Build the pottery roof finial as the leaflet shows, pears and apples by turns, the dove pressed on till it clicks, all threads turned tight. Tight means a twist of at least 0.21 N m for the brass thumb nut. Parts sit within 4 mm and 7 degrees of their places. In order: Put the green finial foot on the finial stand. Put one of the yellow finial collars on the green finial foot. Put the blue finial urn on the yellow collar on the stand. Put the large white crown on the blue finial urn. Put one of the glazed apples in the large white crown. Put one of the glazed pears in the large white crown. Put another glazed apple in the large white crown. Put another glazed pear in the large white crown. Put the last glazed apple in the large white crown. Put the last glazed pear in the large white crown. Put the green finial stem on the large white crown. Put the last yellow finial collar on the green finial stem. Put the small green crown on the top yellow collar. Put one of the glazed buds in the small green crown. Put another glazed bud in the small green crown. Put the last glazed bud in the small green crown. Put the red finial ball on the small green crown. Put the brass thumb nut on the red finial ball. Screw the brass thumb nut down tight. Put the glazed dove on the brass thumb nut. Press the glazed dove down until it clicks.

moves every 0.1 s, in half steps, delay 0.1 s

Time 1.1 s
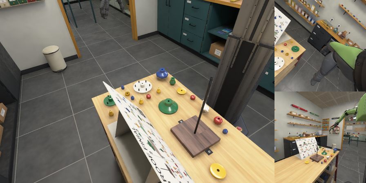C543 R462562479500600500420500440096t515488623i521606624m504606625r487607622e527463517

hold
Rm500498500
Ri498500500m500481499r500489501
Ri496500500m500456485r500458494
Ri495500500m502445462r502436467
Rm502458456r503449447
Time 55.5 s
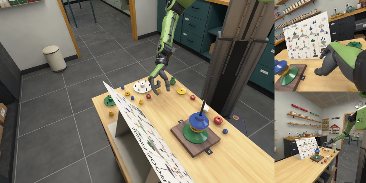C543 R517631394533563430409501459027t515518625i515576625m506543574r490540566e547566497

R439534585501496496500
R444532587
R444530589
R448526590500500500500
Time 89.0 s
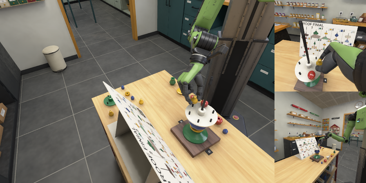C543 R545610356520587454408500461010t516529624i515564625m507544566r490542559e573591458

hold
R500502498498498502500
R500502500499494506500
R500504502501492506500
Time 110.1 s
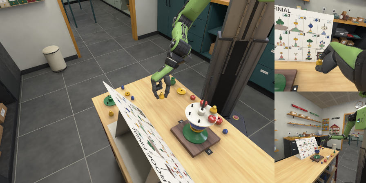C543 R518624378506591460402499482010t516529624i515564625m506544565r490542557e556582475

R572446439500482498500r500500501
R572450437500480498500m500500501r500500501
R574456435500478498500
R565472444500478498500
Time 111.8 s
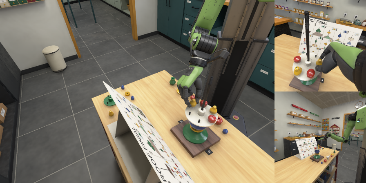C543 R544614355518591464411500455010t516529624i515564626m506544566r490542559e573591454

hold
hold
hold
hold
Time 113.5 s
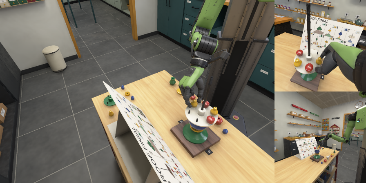C543 R547616359520591465412500452019t515524624i516571625m506544567r490542559e576592458

R544500508500488500500t501510498i501490498m500500502r500499502
R533490501t501512498i502488498m500500497r500500497
R514468500i501491498
R503458510500502500500t499493502i499507502m500500502r500500503
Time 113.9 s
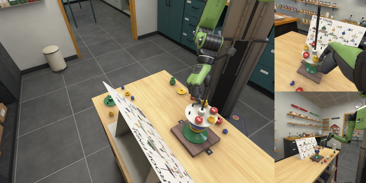C543 R556615361522591466416500446006t516532623i516563624m506543571r490540563e581593461

R504460526502504500500t499490502i498509502m500500502
R507478551502504500500m500500502
R512500581500504500500m500500502
R512522599500502502500
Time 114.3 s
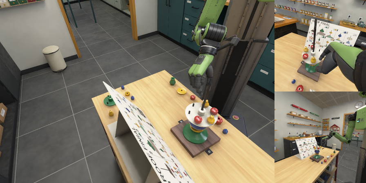C543 R557607367521592466415500448015t515526624i515568625m506543572r490540566e580592465

R508534602
R506546596498498498500m500501501
R502558587495496497500
R497568579495492495500
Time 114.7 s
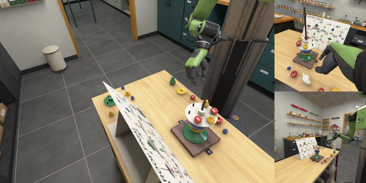C543 R558614388520592465415499448016t515525624i515569625m506543573r490540566e575584491

R492576574495490495500
R490582570495490493500
R487584566493490493500
R488574558493492495500
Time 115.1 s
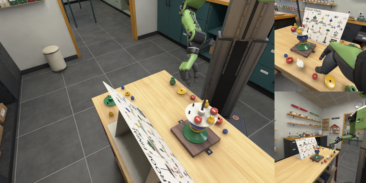C543 R557630404526589463418501443017t515525624i515569625m506544574r490540566e569571509

R490558546493494497500
R494536529496496499500
R498516512
hold
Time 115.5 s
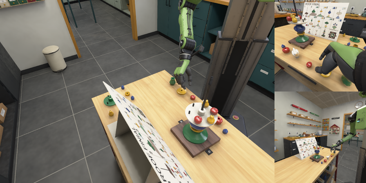C543 R555642414531587461421500439017t515525624i515569625m506544574r490540566e569567513

hold
hold
hold
hold
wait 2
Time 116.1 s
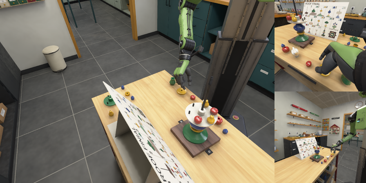C543 R555643415531587461421500439017t515525624i515569625m506544574r490540566e569567513

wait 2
R502500498
hold
R500500500
hold
R502502498t500496500i500504500
R510508484500504500500t500493500i500506500
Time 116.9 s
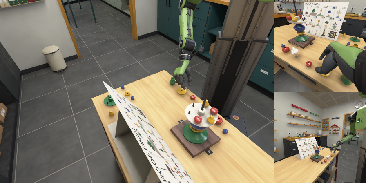C543 R555643414531587461421500439017t515525624i515569625m506544574r490540566e569567513

R518514471500506500500t500494500
R521522465500506500500i500503500
R521528465500506500500
R518530469500504500500
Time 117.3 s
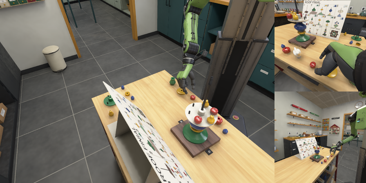C543 R559647408529587459418500442026t515519624i515575625m506544574r490540566e577574509

R515530476500502500500
R512528482500502500500
R510524486
R507512493
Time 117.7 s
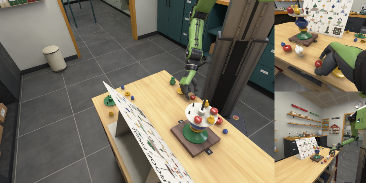C543 R562653404528587458417500444026t515518624i515575625m506544574r490540566e585580503

hold
R500500500
hold
R500500500t500505500i500496500
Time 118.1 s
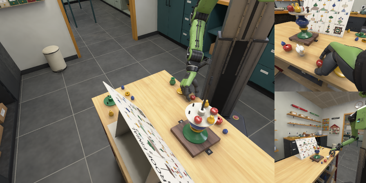C543 R562654403528587459417500444026t515518624i515575625m506544574r490540566e586581501

Rt500506500i500495500
R498498502i500495500
Rt500505500i500495500
R498500502t500504500i500495500
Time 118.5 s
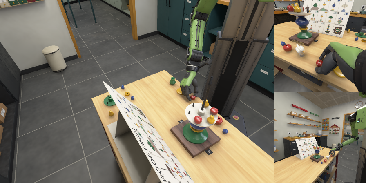C543 R562654403528587459417500444018t515524624i515570625m506544574r490540566e586581502

Rt500504500i500495500
Rt500504500i500495500
Rt500504500i500494500
R502500500t500501500i500498500
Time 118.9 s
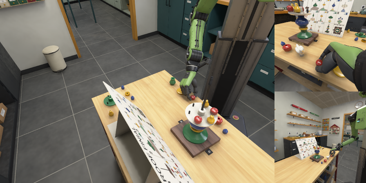C543 R562654403528587458417500444012t515528625i515566626m506544574r490540566e586581502

Rt501505498i501494498m500500499r500500499
R502496500t501510497i502490497m500500497r500500497
R500480500t501512497i502489497
R500458498i501490497m500500497r500500497
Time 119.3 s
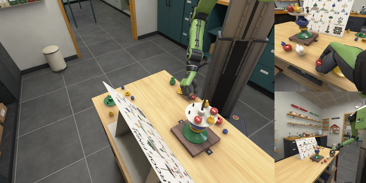C543 R562653403528587459417500444011t515528624i516564625m507544572r490541564e586581502

R497436492502502500500t500512497i501489497m500500497r500500497
R495422482504504497500m500500497
R491414467502506498500m500500497r500500497
R487414451502510500500
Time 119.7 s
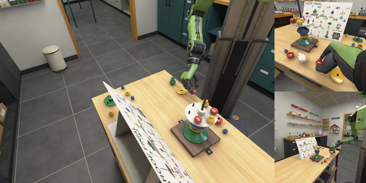C543 R561639401528587459416502445010t515529624i515564625m507544569r490541561e581578505

R481416440500510502500t501511497m500500497r500501497
R478422434500512502500
R476428431500514500500
R473434427498514500500m500500497r500501498
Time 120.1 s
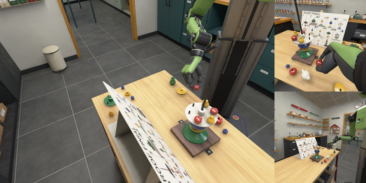C543 R557622388524587458412501453010t515529624i515564625m507544566r490541557e576582496

R470440419498512502500
R466450416498510502500
R465464410
R467476410500504500500
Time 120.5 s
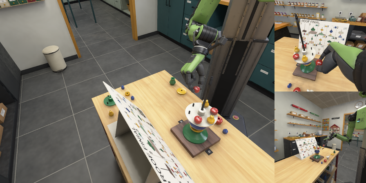C543 R550610371520587455408500460010t515529624i515564625m507544563r490542556e574589476

R471490427
R479504451498500500500
R488506475
hold
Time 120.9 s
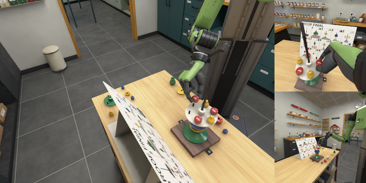C543 R545609356520587454408500461010t515529624i515564625m507544563r490542556e573591459

hold
hold
hold
hold
hold
